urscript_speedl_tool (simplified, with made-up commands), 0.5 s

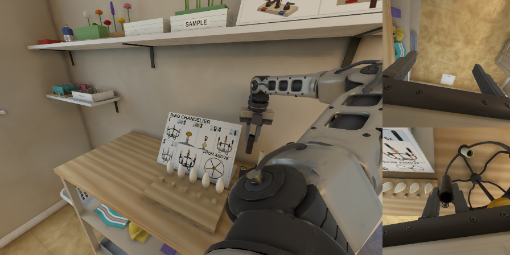R 241 288 541, -1 100 0, 97 1 -23, 24. L -347 58 17, 0 100 0, -47 0 -88, 110. Base. Head -62 24. Camera 1386, 0 41 91, 100 0 0

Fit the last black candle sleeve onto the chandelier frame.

right: speedl(in_tool([0.076, 0.120, -0.006, 0.00, 0.00, 0.00]), a=5)
right: rq_move(207)
left: speedl(in_tool([0.000, 0.000, 0.000, 0.00, 0.00, 0.00]), a=5)
left: rq_move(0)
set_base([0.000, 0.000, 0.000])
set_head([0.00, 0.00])
